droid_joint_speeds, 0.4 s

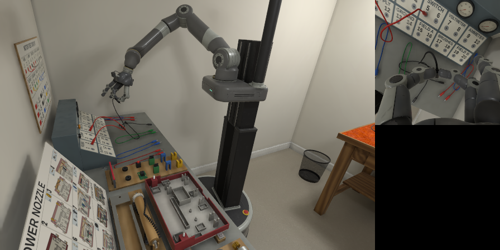R joints 64 54 51 104 -54 30 50, 657 -184 210, 39 17 -90, 62 -77 13, 4, tips 0 -15 159, 30 94 176, 0 12 161, -30 95 176. Torso joints 920. Base. Camera 566 1036 609, -26 -87 -43, -96 26 6

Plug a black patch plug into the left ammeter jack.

[0.02, 0.15, 0.10, -0.19, 0.28, 0.03, 0.32, 1.00, 0.000, 0.000, 0.000, 0.000, 0.000, 0.000, 0.000, 0.000, 0.000, 0.000, 0.000, 0.000, 0.000, 0.000, 0.000, 0.000]
